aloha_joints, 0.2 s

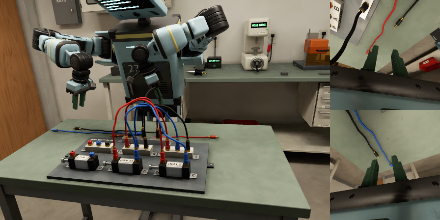R joints 125 37 -114 110 -83 91 -8, 427 -230 159, -7 -31 -95, 98 -22 0, 30. L joints 130 24 -115 109 -71 88 8, 399 146 181, -12 30 -95, -93 -37 0, 30. Torso joints 477. Base. Camera 1329 388 478, -91 -22 -34, -21 98 -6
[2.263, 0.417, -2.010, 1.899, -1.246, 1.533, 0.146, 0.27, 2.176, 0.649, -1.994, 1.927, -1.456, 1.590, -0.139, 0.27, 0.477, 0.000, 0.000, 0.000]

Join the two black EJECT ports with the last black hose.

[2.231, 0.312, -2.044, 1.900, -1.264, 1.581, 0.137, 0.27, 2.178, 0.658, -2.078, 2.020, -1.520, 1.632, -0.122, 0.27, 0.477, 0.000, 0.000, 0.000]
